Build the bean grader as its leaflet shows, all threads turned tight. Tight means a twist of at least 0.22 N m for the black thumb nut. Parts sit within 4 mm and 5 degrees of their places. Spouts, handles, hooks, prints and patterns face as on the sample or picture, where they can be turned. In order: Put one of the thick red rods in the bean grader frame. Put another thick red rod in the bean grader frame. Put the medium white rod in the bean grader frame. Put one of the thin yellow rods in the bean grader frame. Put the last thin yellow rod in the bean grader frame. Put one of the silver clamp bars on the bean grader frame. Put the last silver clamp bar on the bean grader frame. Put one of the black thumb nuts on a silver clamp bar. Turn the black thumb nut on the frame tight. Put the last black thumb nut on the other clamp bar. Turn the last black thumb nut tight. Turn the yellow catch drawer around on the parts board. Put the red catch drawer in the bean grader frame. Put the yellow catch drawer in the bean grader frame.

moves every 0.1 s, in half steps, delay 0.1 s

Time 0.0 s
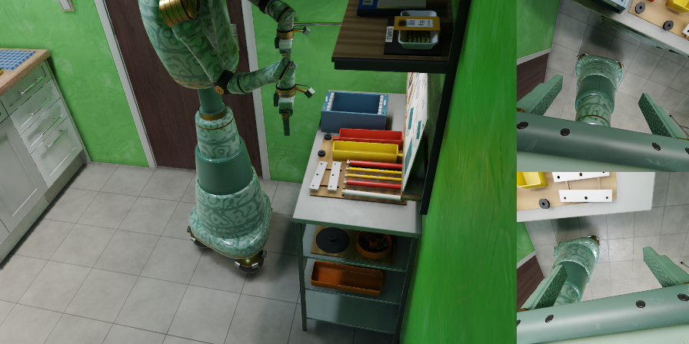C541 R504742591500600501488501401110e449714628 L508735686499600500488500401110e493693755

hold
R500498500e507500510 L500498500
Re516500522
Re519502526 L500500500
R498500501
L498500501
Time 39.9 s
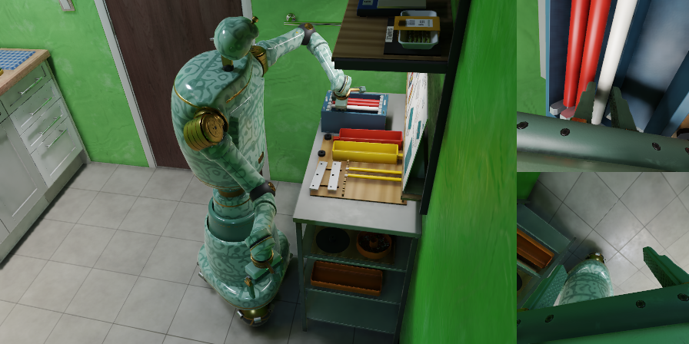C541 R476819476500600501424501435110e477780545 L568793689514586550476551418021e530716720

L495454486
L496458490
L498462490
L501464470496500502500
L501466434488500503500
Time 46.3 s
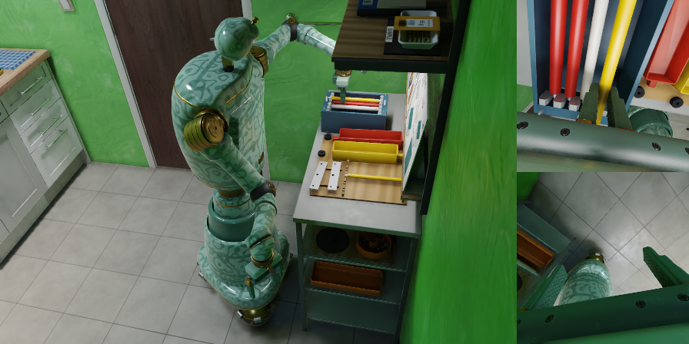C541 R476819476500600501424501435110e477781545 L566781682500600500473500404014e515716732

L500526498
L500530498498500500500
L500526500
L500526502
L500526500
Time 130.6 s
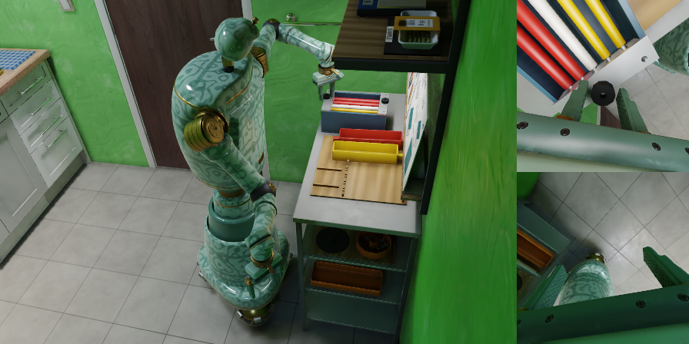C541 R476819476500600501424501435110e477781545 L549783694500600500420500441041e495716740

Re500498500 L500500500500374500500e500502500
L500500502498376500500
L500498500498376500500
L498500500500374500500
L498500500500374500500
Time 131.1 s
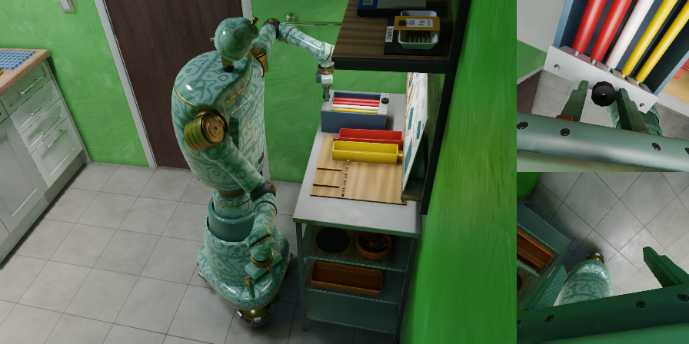C541 R476819476500600501424501435110e477781545 L549783694500600500518500402041e495716740

L498500500498374500500e502502502
L500498500498376500500
L500498500500382500500
L498500500500424500500
L500500500500470500500
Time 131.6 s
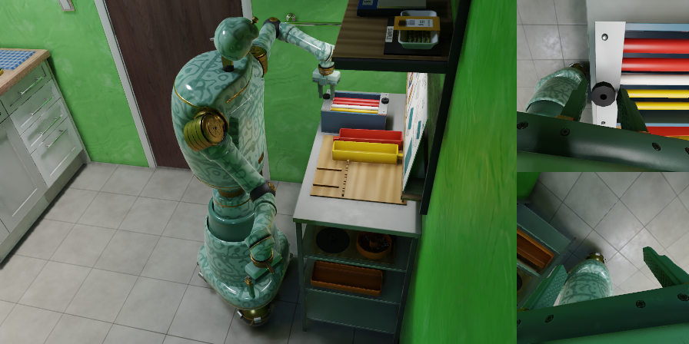C541 R476819476500600501424501435110e477781545 L549783694499600500596501472041e495715740

hold
L500498500
L500498498500510500483
L500498498500550500500
L498500500500596500500e498506504
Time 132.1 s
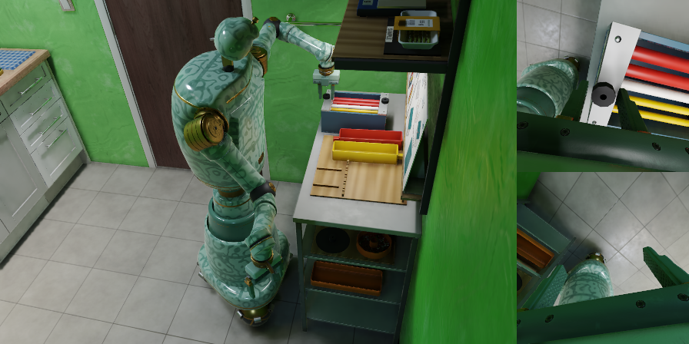C541 R476819476500600501424501435110e477781545 L549783694499600500595501469031e496715740

L498500500500620498500
L498500500500624500500
L498500500500624500500
Re500498500 L498500500500628500490e498506500
L498500500502626500500
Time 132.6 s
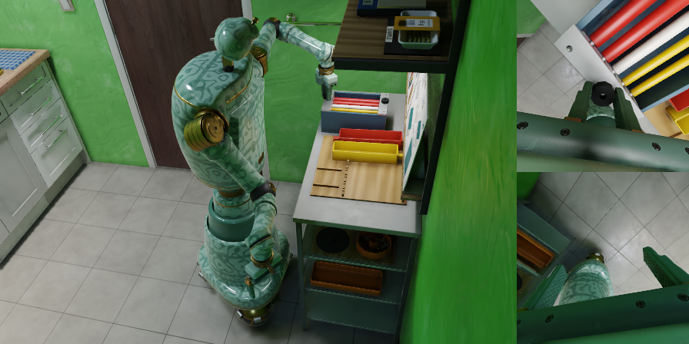C541 R476819476500600501424501435110e477781545 L549783694500600500519500402030e495716740

L498498500500624500500
L498498502502626500500
L498498502502626500500e498504502
Re494502500 L498498500502628500500
L498498500502628500500e500506500
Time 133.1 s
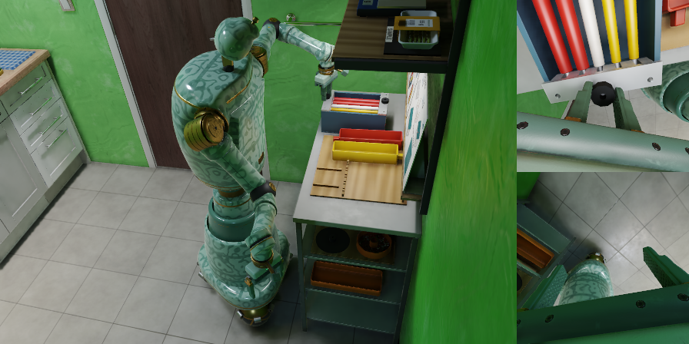C541 R476820476500600501424501435110e477781545 L549783694500600499420499440030e495717740

L498498500502624500500
L498498500502626498500
L498498500500624498500
Re500498500 L498498500500624498500e498508500
L498498500500626498500
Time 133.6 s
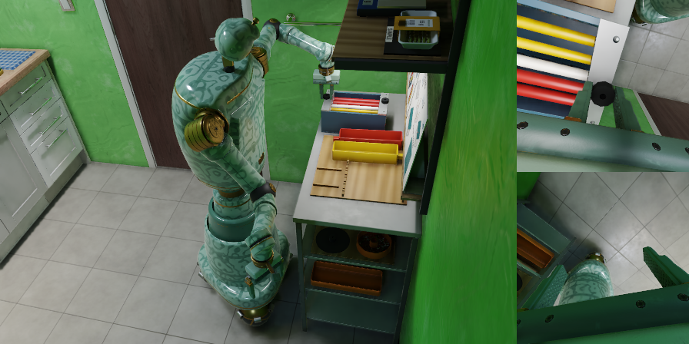C541 R476819476500600501424501435110e477781545 L549783694499600500411499546030e495717740

L498498500500626498500
L498498502500624498500
Re500498500 L498498502500624498500e496508500
L498498502500624500500
L498498500500626500500
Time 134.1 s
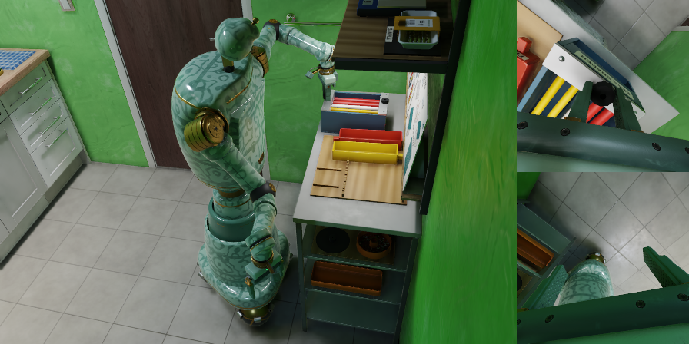C541 R476819476500600501424501435110e477781545 L549783694499600500513500599030e495719740

L498498500500626500500
L498498502500618500500e496506500
L498498502500578500500
L498498502500522500512
L498498502500456500500
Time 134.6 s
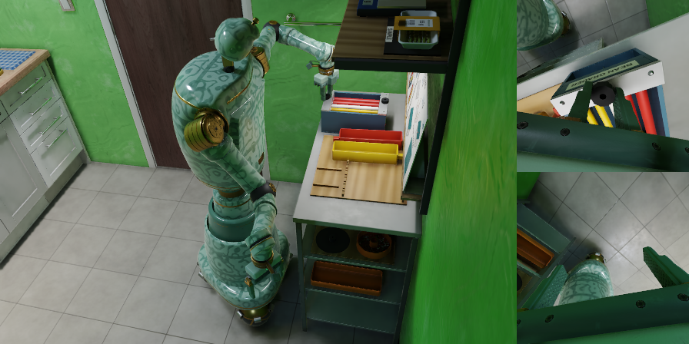C541 R476819476500600501424501435110e477781545 L549783694499600500580501561030e495719740

L498498502500404500500
L500498500500380500500e500498498
L500498498500376500500
L500498498500374500500
L498500500500374500500
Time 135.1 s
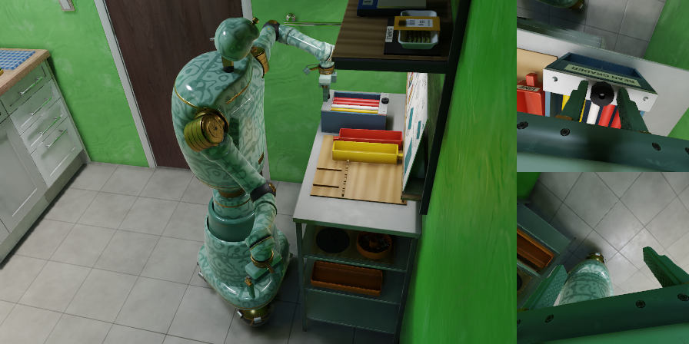C541 R476819476500600501424501435110e477781545 L549783694499600500504500600042e495718740

Re500498500 L500500500500374500500e498502500
L500500500500374500500
L500498500500374500500
L498500500500374500500
L498500500500376500500
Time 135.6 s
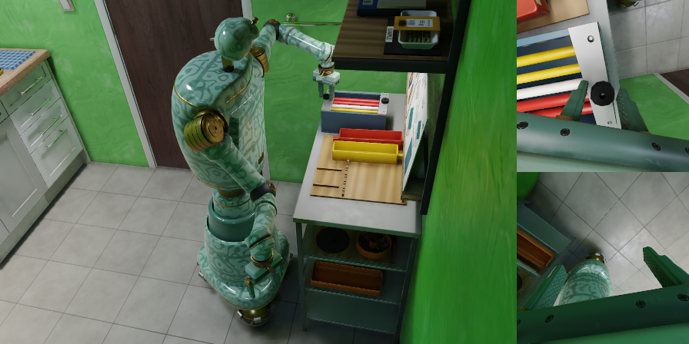C541 R476819476500600501424501435110e477781545 L549783694500600500407500536042e495717740

L500500500500376500500e500500500
Re494500500 L500498500498376500500
L500498500498376500500e500500500
L498498500500374500500
L498500500500374500500
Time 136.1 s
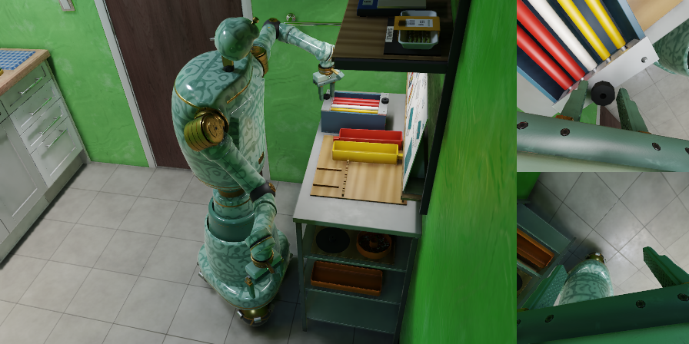C541 R476819476500600501424500435110e477781545 L549783694500600500427500432042e495717740

L500500500500374500500
Re500498500 L500500500500374500500e500502500
L500500500498374500500
L500498500498374500500
L498500502500376500500
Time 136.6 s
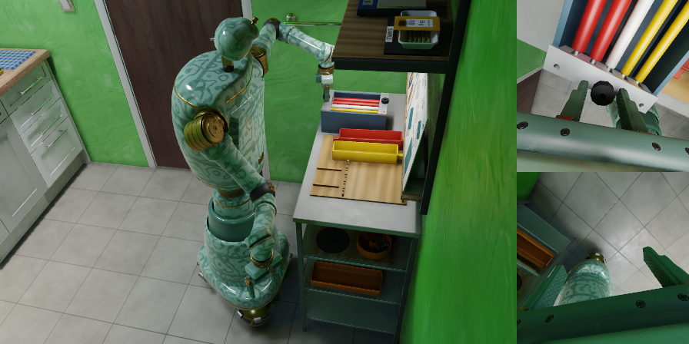C541 R476819476500600501424501435110e477781545 L549783694500600500519500402042e495716740

L498498500500376500500
L500498498500374500500e502502502
L500500500498382500500
L500500500498424500500
L498500500500470500500
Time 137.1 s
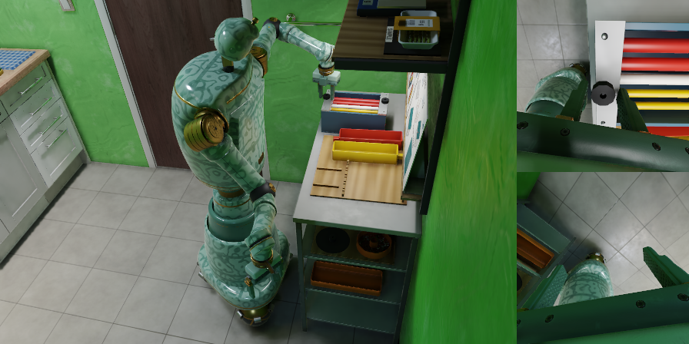C541 R476819476500600501424501435110e477781545 L549783694499600500596500472042e495715740

hold
L500498500
L500498500500508500482
L500498500500550500500
L500500500500594500500
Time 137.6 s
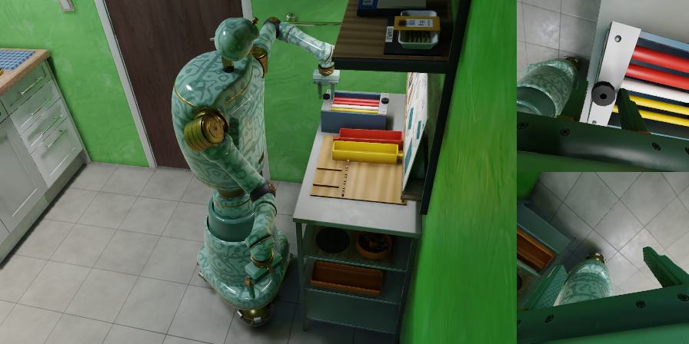C541 R476819476500600501424501435110e477781545 L549783694500600500595500469029e496715740

L498500500500620500500
Re500498500 L498500500500624500500e498508500
L498500500500626500493
L498500500500624500500
L498500500502626500504
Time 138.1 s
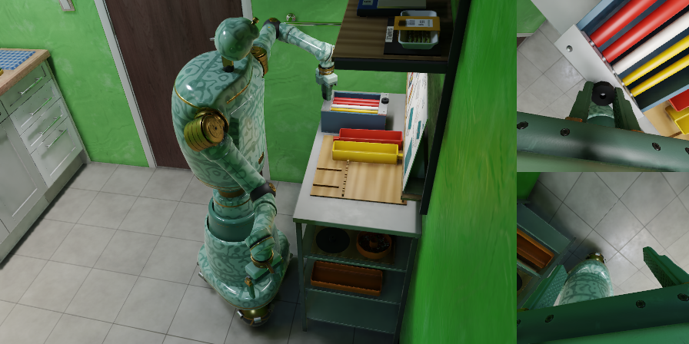C541 R476819476500600501424501435110e477781545 L549783694499600500520500402029e495716740

L498500500502626500500
Re500498500 L498500500500624500500e496508500
L498498500500626500500
L498498502502628498500
L498498502500626498500
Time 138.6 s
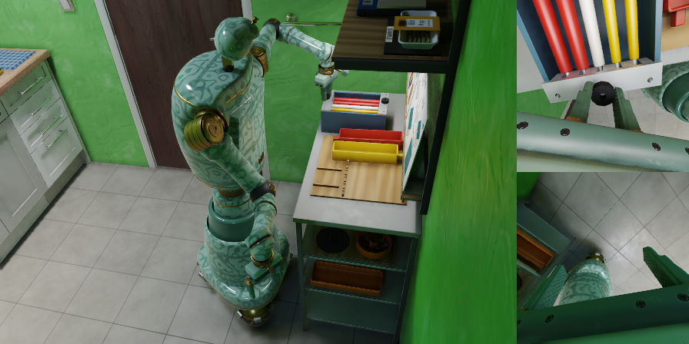C541 R476819476500600501424501435110e477781545 L549783694499600500420499440029e495717740

L498498500502626500500e498504500
L498498500502626498500
L498498500500624498500
L498498502502624498500
Re500498500 L498498502502626498500e498508500
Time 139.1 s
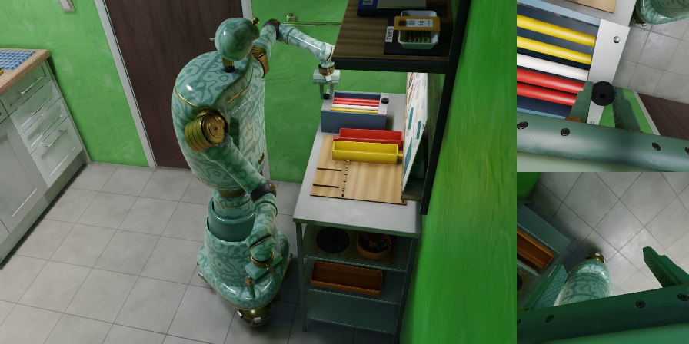C541 R476819476500600501424501435110e477781545 L549783694499600500416500555029e495717740

L498498502500626498500
L498498500500626500500
L498498502500626498500
Re500498500 L498498502500626498500e496508500
Re492500500 L498498502502624500500
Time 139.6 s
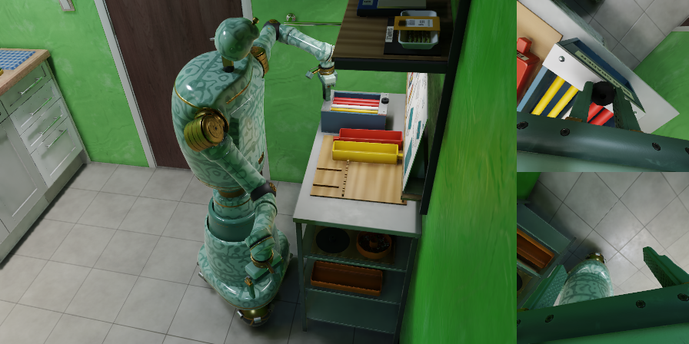C541 R476819476500600501424501435110e477781545 L549783694500600500502500600029e495718740

L498498502500626500500
L498498502500618500500
L498498502502576500500
L498498502500522500513
L498498502500456500500e496506500
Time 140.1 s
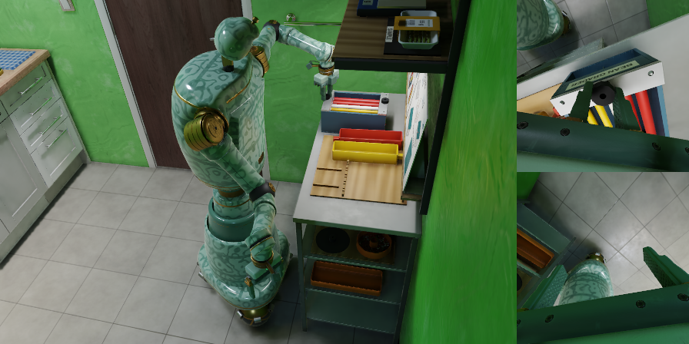C541 R476819476500600501424500435110e476781545 L549783694499600500579501561032e495719740

L500498500500406498500
L500498498500380500500
L500498498500374500500
L500498500500374500500e500500498
L500500500500374500500
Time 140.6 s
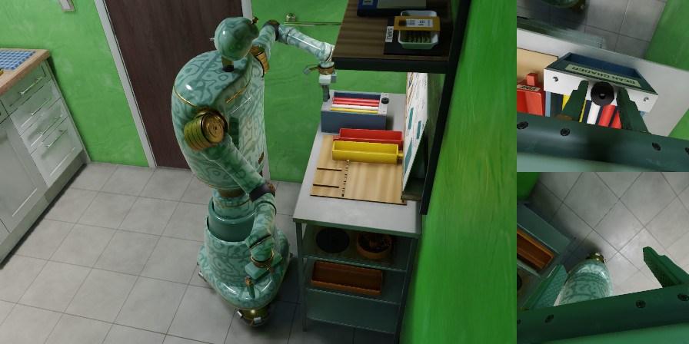C541 R476819476500600501424501435110e476781545 L549783694500600500491500600042e495718740

L500500500500374500500
L500500500500374500500
L498498500500374500500e500498498
L498498500500374500500
L500500500498376500500
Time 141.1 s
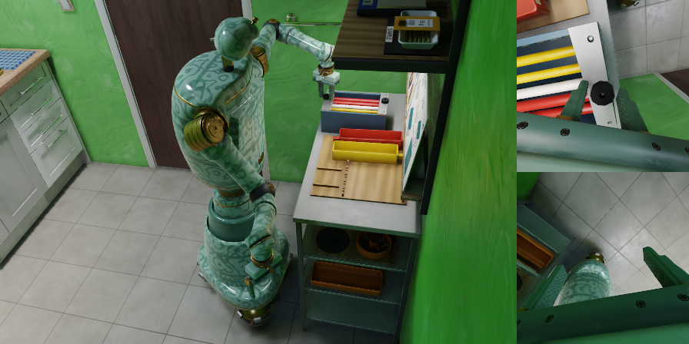C541 R476819476500600501424501435110e477781545 L549783694500600500411500546042e495717740

L500500500498374500500
Re500498500 L500500500500374500500e500502500
L498498500500376500500
L500498500500374500500
L498500500498374500500
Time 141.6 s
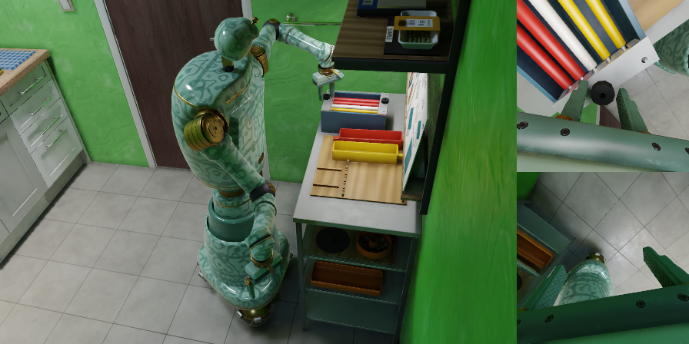C541 R476819476500600501424501435110e477781545 L549783694500600500420500440042e495717740

L500500500498374500500
L500500500500376500500e500500502
L500498500500376500500
L500498500498376500500
L498500500498376500500
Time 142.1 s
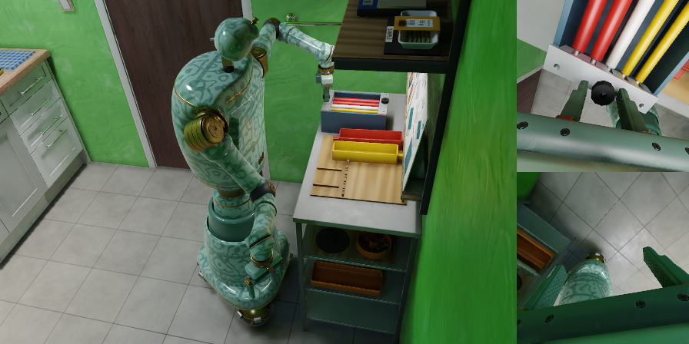C541 R476819476500600501424501435110e477781545 L549783694500600500530500404042e495716740

L498500500498372500500e500500502
L500500500500374500500
L500498500500384500500
L498500500500426500500
L500498500500470500500
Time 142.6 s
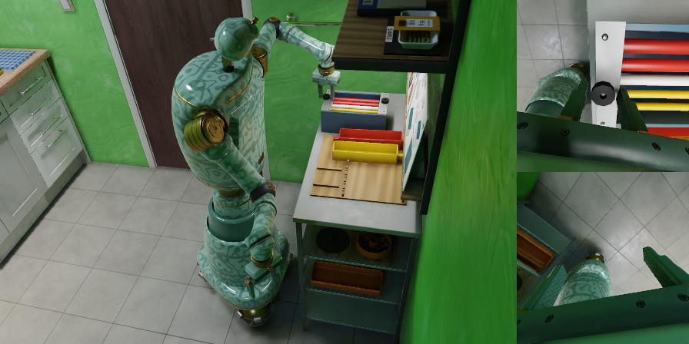C541 R476819476500600501424501435110e477781545 L549783694500600500596500473042e495715740

hold
hold
L498500500500550500483
L498500500500600500500e498506502
L498498500500622500500
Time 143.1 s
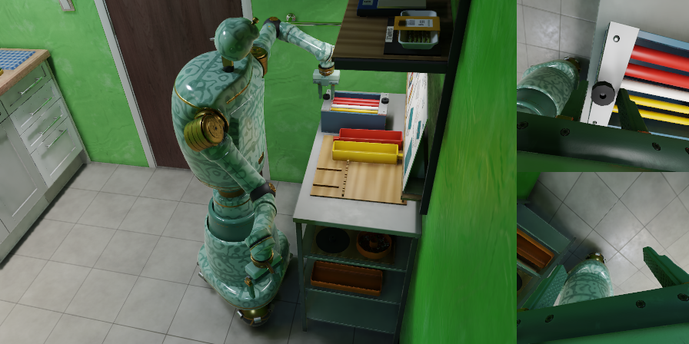C541 R476819476500600501424501435110e477781545 L549783694500600500583500445030e495715740

L498498500500626500500
L498498500500626500500
Re500498500 L498498500500626500500e498506500
L498498500500626500490
L498498500502626500500
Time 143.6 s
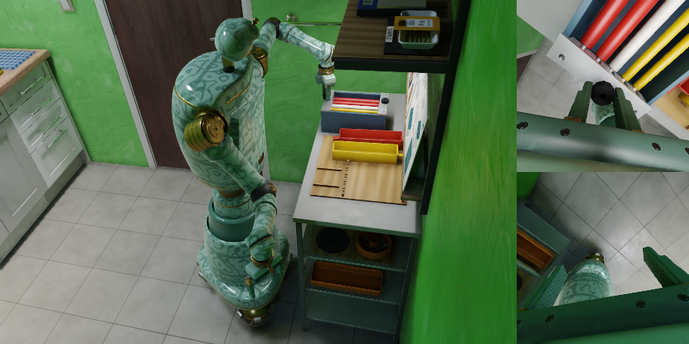C541 R476819476500600501424501435110e477781545 L549783694500600500498500400030e495716740

L498498500502626500500
Re500498500 L498498500502626500500e498506500
L498498500502626500500
L498498502502624498500
L498498502502628498500
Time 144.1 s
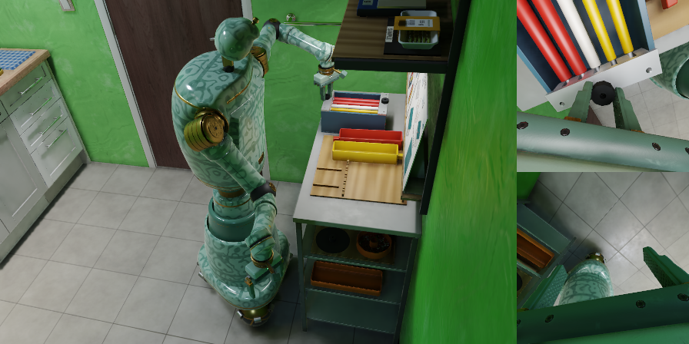C541 R476819476500600501424501435110e477781545 L549783694499600500409499459030e495717740

Re500498500 L498498500502626498500e498508500
L498498500500626498500
L498498500500626498500
L498498500500626498500
L498498500500624498500e496504498
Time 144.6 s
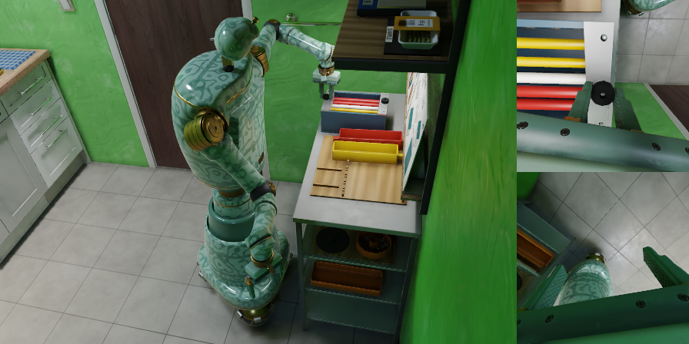C541 R476819476500600501424501435110e477781545 L549783694499600500431500573030e495717740

L498498500500624498500
L498498500500626500500
Re500498500 L498498500500626500500e498508500
L498496502500626500500
L498496502500626500500
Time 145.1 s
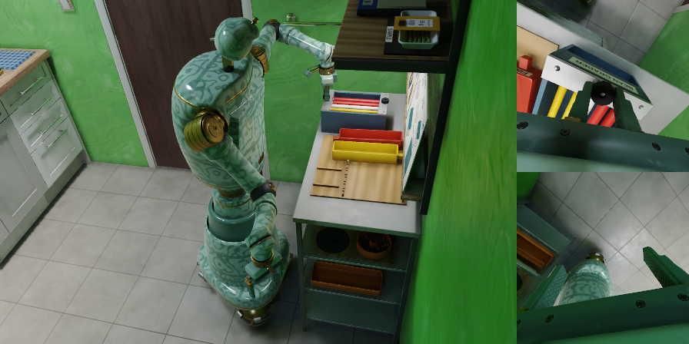C541 R476819476500600501424501435110e477781545 L549783694499600500535500594030e495719740

L498496500500618500500
L498496500500576500500
L498496500500522500512
L498496500500456500500e496504500
L498498500500404500500
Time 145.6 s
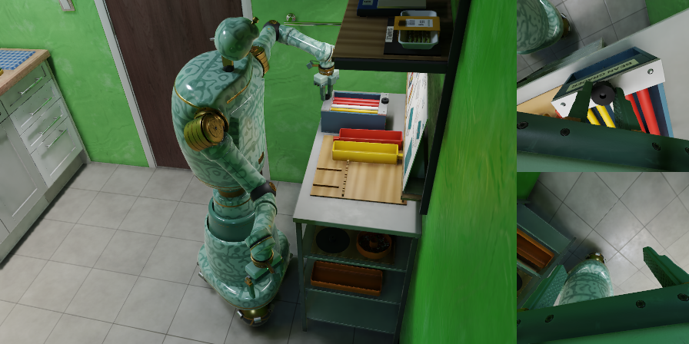C541 R476819476500600501424501435110e477781545 L549783694499600500577501564042e495719740

L500500500500380500500
L500500500500374500500
L500498500500372500500e500498498
L500498500500374500500
L500500500500376500500
